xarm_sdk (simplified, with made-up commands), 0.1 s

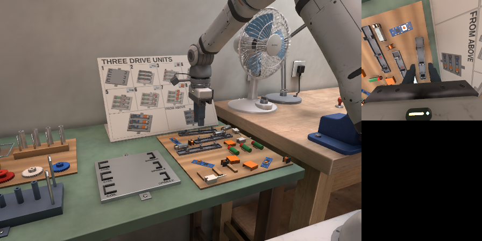R 625 92 895, 0 0 -100, 100 -8 0, 33. Camera -95 420 1172, 89 -32 -33, -34 -94 0
arm.set_servo_cartesian([625.5, 91.7, 894.9, 179.8, 0.0, 85.2])
arm.set_gripper_position(258)

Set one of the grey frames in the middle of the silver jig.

arm.set_servo_cartesian([625.2, 91.1, 893.2, 179.8, 0.0, 85.1])
